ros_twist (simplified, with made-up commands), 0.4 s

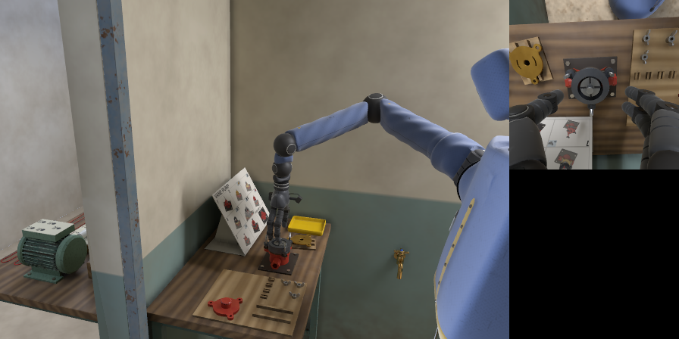R 739 -378 158, 1 1 -100, 1 100 1, 105, tips 0 -65 177, 15 63 178, -15 63 179. Base. Camera 295 1044 882, 35 -89 -30, -93 -37 1

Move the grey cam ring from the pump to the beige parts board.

twist: {linear: {x: -0.002, y: -0.022, z: -0.109}, angular: {x: -0.01, y: 0.00, z: 0.00}}
gripper: {position: 0.106}
thumb: {thumb_x: 0.000, thumb_y: 0.000, thumb_z: 0.000}
index: {index_x: 0.000, index_y: 0.000, index_z: 0.000}
middle: {middle_x: 0.000, middle_y: 0.000, middle_z: 0.000}
cmd_vel: {linear: {x: 0.000, y: 0.000}, angular: {z: 0.000}}
